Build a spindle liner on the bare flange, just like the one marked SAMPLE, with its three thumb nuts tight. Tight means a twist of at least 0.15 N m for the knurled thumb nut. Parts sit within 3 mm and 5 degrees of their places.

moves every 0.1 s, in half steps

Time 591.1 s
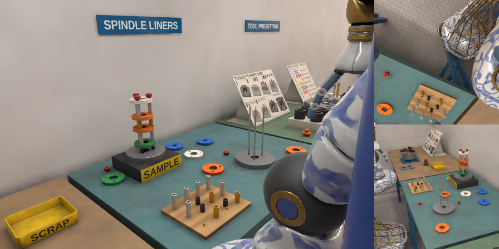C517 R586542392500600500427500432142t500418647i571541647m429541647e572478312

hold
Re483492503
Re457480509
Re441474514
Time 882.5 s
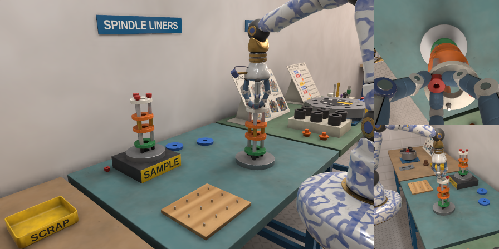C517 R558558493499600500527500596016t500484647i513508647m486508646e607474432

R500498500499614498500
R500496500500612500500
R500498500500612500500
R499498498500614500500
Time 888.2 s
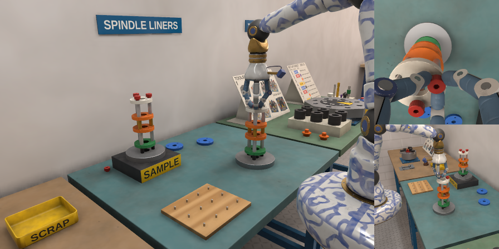C517 R558559493500600500402500483016t500485646i514508646m487509646e613475436

R500498500500606500500
R501498502500608500500
R501498502500606500500
R502498499500606500500
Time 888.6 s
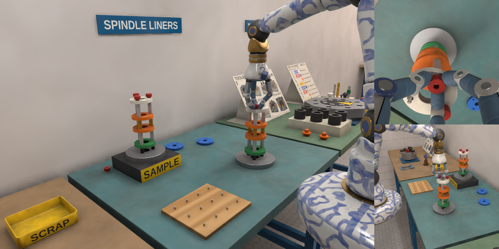C517 R558559493500600500417500556016t500485646i514508646m487509646e610474434

R502498499500608500500
R500496500500608500500
R502496499500606500500m512488492
R502498499499606498500
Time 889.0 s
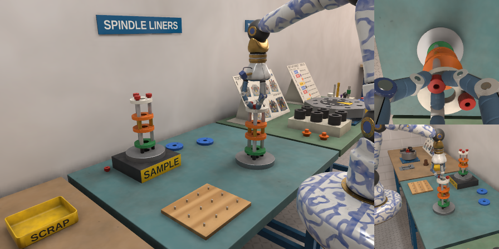C517 R558559493499600500480500598016t500485646i514508646m487509646e608474432

R502498499499606498500
R502496499500606500500e498500497
R502496499500608500500
R502498499500608500500
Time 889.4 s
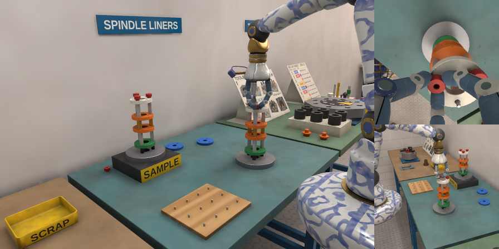C517 R558559493500600500554500584016t500484646i514507646m487509646e607474432

R502498499500606500500i484494491m511488492
R502496499500606500500
R502496499500608500500
R500496500500608500500
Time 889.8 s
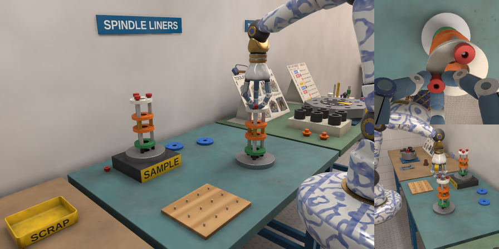C517 R558559493499600500598501522016t500484647i513508646m487509646e605473430

R500496500499604498500
R500496500499586498500
R500496500500564500500t500510496i488495494m508488494
R502496499500538500500t500509496i490496495m506489495
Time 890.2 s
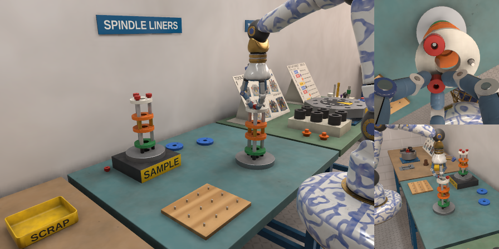C517 R558559493499600500592500461016t500484647i513508646m487509646e604473429

Ri489496495m507488494
R500498500t500511495i488495494m508487493
Rt500513494i486495493m510487492
R500498500i485494492m512488492
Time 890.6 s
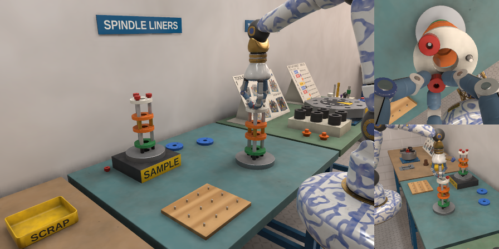C517 R558559493499600500589500455016t500484647i513508646m485503645e603473429

Ri485493492m513495494
R502496499m514496494
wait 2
Rt500509496i489494494m511497495
R503494501t500503498i496498498m504499498
Rt500499500i500501500m499500500
Rt500499500i501501500m499501500
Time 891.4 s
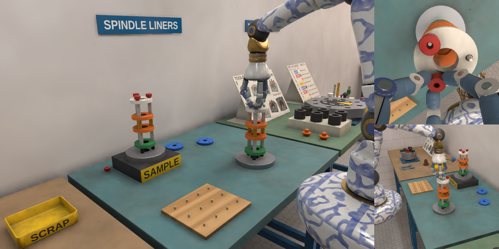C517 R558558493500600500589500455018t500483647i514508647m484504646e603473429

Rt500499500i502501500m499501500
Rt500498500i502501500m499501500
Rt500494499i505503500m496504500
Rt500493499i505503500m495507500
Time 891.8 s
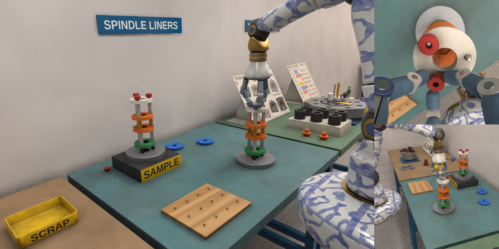C517 R558558493500600500589500455023t500480647i517510647m482505646e604473429

Rt500495499i504502500m497506500
R499498498t500499500
R499488498t500498500i504502500m498503500
R500476500
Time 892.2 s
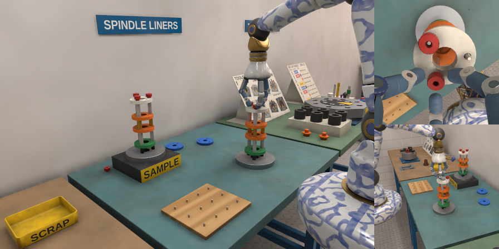C517 R558557493500600500589500455033t500475646i521512647m479511646e604473429

R497466506503496501500
R491464512503490501500
R481464523504480500500m499501500
R474468531506472499500
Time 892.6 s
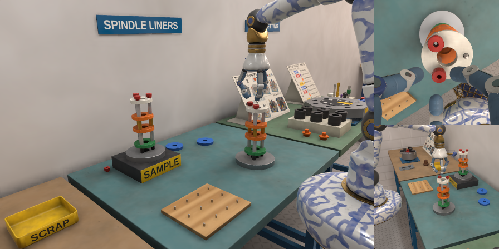C517 R556550496499600502592501462038t500474646i523514647m477513646e603473429

R468476537508466498500
R467484538508464498500e489514537
R467494538508464498500
R469504539508464498500
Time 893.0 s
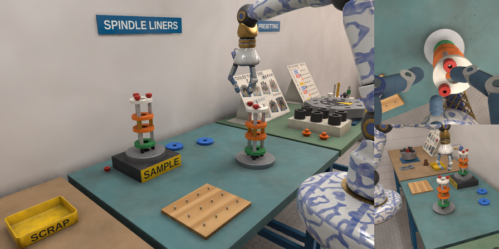C517 R550546504500600507599501486038t500473646i524514647m476513646e601476436

R470514536510464497500
R471522533510464497500
R473528532510464497500
R473534532510462497500
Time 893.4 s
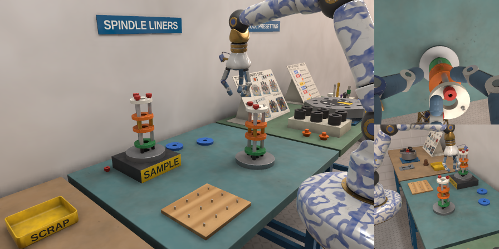C517 R544550511500599513599498513038t500473646i524514647m476513646e597480442

R474546531510462497500
R475556529509466495500
R480576525509470495500
R483596522507474496500
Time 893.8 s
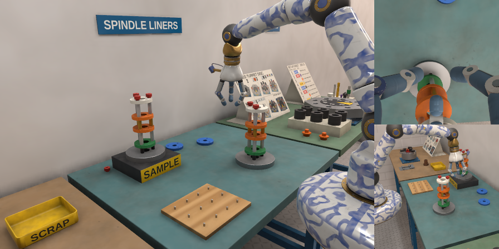C517 R538562517500598518593493537038t500473646i524514647m476513646e593484448

R487606514505482497500e487528533
R492608510503488498500
R494608506503492501500
R497606502503494501500
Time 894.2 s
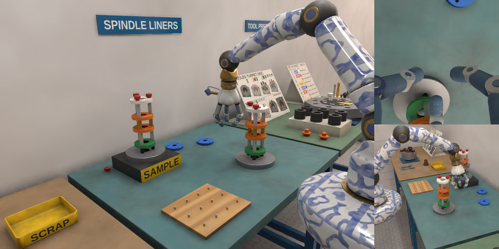C517 R536585520500598521588490546038t500473646i524514647m476513646e590491455

R498596501
R500580500
R500560500
R500540500
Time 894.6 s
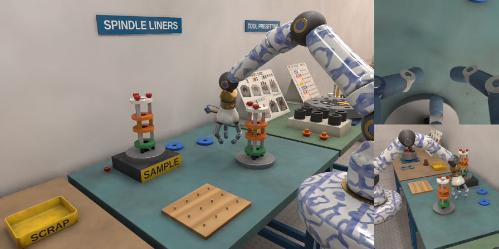C517 R536602520500598521587490548038t500473646i524514647m476513646e586497460

R500522500
Re503504505
R502500499500498500500
hold
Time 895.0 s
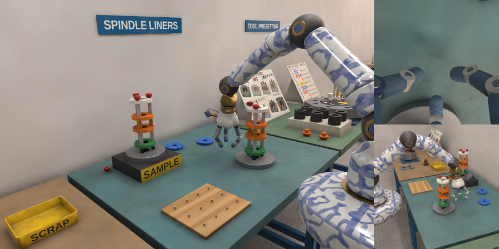C517 R536605520500598521587490548038t500473646i524514647m476513646e586498461

hold
hold
B500503500
B500508500
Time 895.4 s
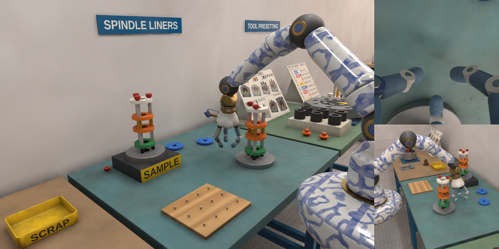C517 R535605520499598521587490548038t500473646i524514647m476513646e585498461

B499515500
B499522500
B499528500
B499533500
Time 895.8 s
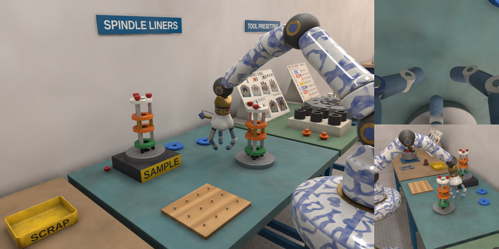C517 R528605513499598521587490548038t500473646i524514647m476513646e580498455

B499539500
B499544500
B499548500
B498551499
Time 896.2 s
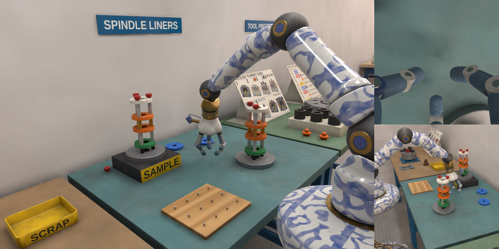C517 R515605500499598521587490548038t500473646i524514647m476513646e567498442

B498555499
B498557500
B499558500
B498559500
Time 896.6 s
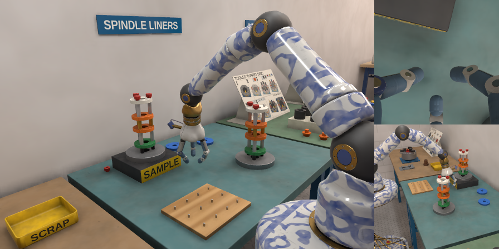C517 R498605483499598521587490548038t500473646i524514647m476513646e550498426

B498560500
B498559500
B499557499
B498555499
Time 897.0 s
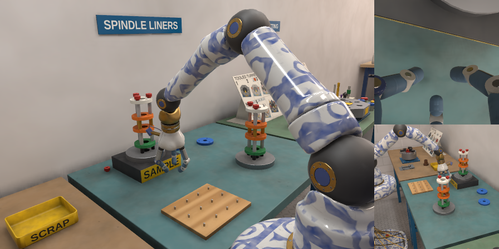C517 R481605466499598521587490548038t500473646i524514647m476513646e533498409

B498553500
B498549500
B499545500
B499540500
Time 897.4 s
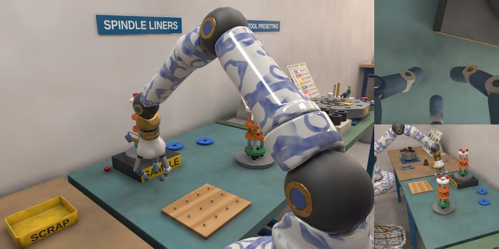C517 R466605452499598521587490548038t500473646i524514647m476513646e518498394

B499535500
B499529500
B499523500
B500517500
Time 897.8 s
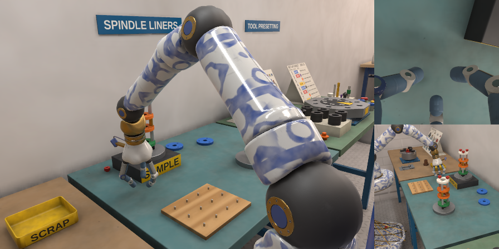C517 R458605444500598521587490548038t500473646i524514647m476513646e509498385

B500511500
hold
hold
hold
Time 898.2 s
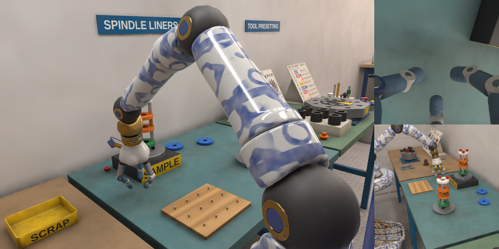C517 R457605443499598521587490548038t500473646i524514647m476513646e507498383

hold
hold
hold
R490492511507500500500
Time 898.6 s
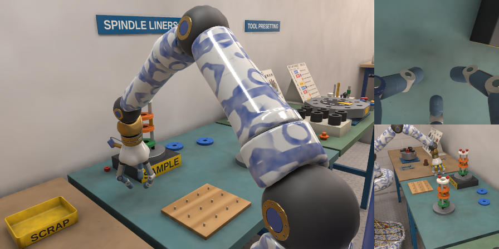C517 R457605443499598522587490548038t500473646i524514647m476513646e507498383

R476486523514500501500
R458486539525500499500
R445488553531500498500
R437492558538500498500
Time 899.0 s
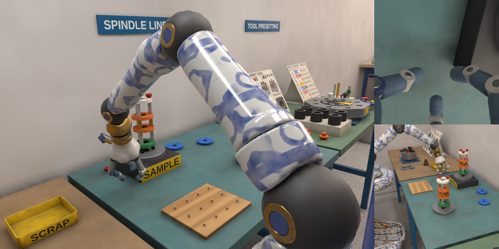C517 R447602452500592538587481545038t500473646i524514647m476513646e499500381

R434494562541500499500
R432496563541500499500
R431498564542500501500e427554482
R431498564544498500500e429564481
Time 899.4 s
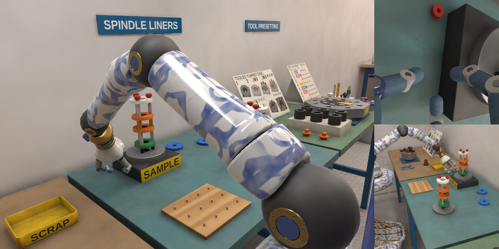C517 R434601466500578562587469538038t500473646i524514647m476513646e485510378

R432500565544498500500
R431502564544500500500
R432504563541500499500
R441508553537498499500
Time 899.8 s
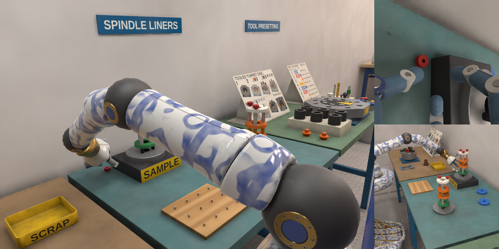C517 R420601480501558581587459528038t500473646i524514647m476513646e472528376

R454512543531498501500
R468518525522498501500
R483522515513498499500
R492514507
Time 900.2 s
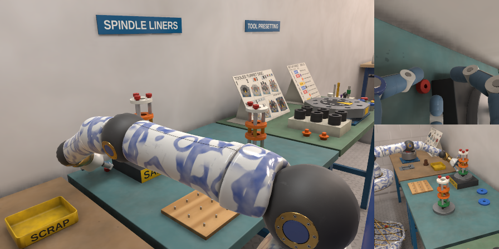C517 R414605485501548588586456523038t500473646i524514647m476513646e468545377

R498506504
hold
hold
hold
hold
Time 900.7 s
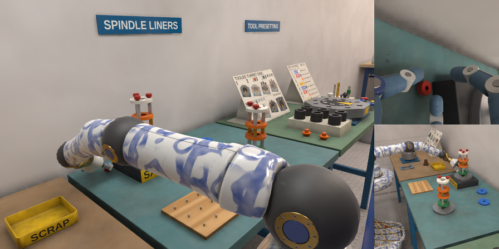C517 R414605485501547588586456523038t500473646i524514647m476513646e468547377

hold
R500500500
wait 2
R507502505
R514502513
R517502518
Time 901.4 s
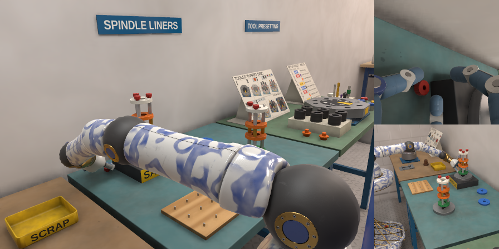C517 R416605487501547588587456523038t500473646i524514647m476513646e469547377

R515504514
R510510508
R502514503
R500518500
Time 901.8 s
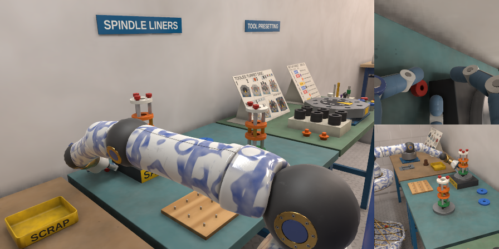C517 R417608489501547588587456523038t500473646i524514647m476513646e470548379

R500518500
R500518500
R500518500
hold
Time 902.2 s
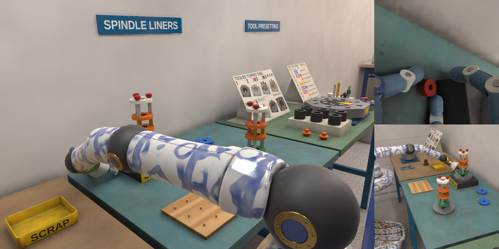C517 R417612488501547588586455523038t500473646i524514647m476513646e470552379

hold
hold
Rt500504500i496497500m504498500
Rm509495500
Rt500504500i496497500
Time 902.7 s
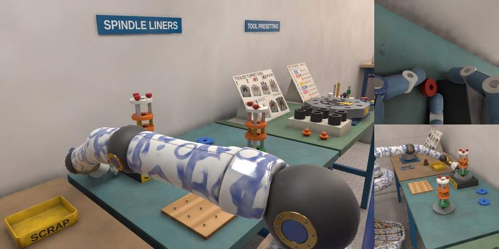C517 R417612488501547588586456523030t500477646i521512647m481511646e470552379

Rt500504500i495498500m504498500
Rt500504500i495498500m503499500
Rt500504500i496498500
Rt500501499i497498498m504497498
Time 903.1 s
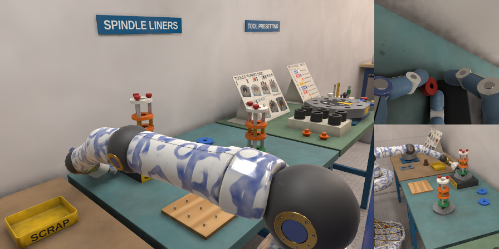C517 R417612488501547588586456523023t500480647i516509647m484510647e470552379

Rt500504498i494496497m508494496
Ri494496496m508494495
Rt500506498m507494497
Rt500507497
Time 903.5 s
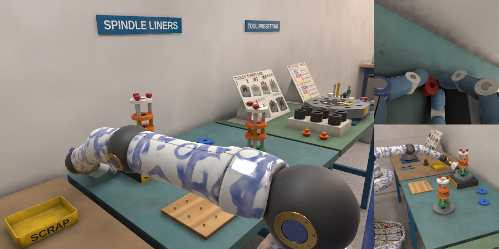C517 R417612488501547588586456523016t500480646i510506643m487509645e470552379

Rm504494498
Rm504493497
R500496500t500506498
R500490500
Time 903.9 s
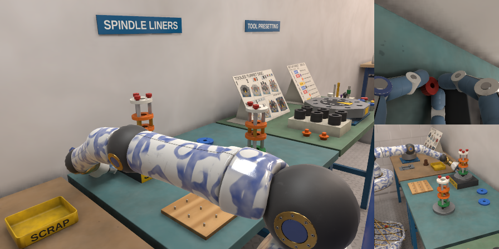C517 R417611489501547588586455523015t500480646i510505643m487510646e470552379

R502476499
R503458498
R512438493
R529422486m504491497e501398478
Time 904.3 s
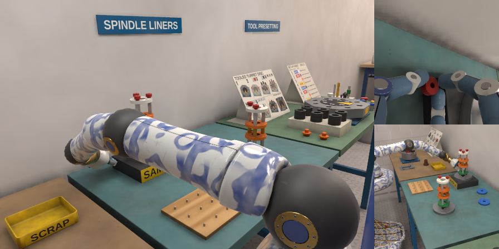C517 R419601488500547588586456523015t500480646i510505643m487510646e469543377

R550418478e505382465
R570432466e501386446
R585456459e476422412
R593472457e454466390
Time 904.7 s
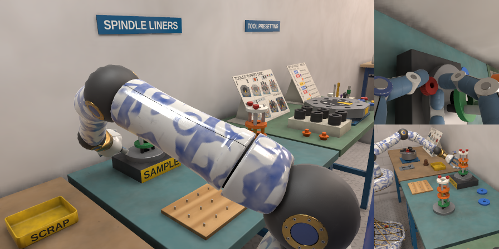C517 R434590480499547588586456524016t500480646i510505643m486509646e468521365

R596482458e450500390
R599496456
R599512456
R598528457e464558435
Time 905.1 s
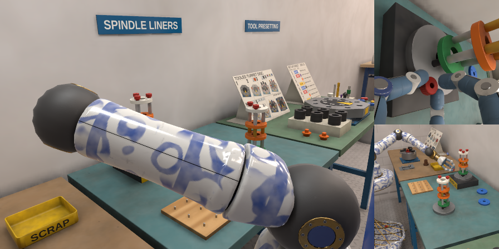C517 R455590471500548588587456524016t500480646i510505643m486509646e457526344

R592542460e474560455
R585554464e480560470
R571562468502502499500e486552485
R550562478e491544496
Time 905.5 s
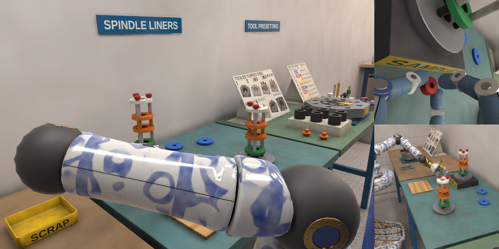C517 R471601464500547588587456523016t500480646i510505643m486509646e453538337

R530556487e495540507
R515544494e497530506
R505530497e500516507
R500520500e499512503
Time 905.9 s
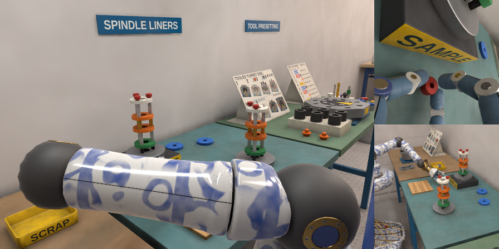C517 R474610463501547588587456523016t500480646i510505643m486509646e452544338

R500512500e499510503
R500506500e499504498
Rm504491496e500502500
hold
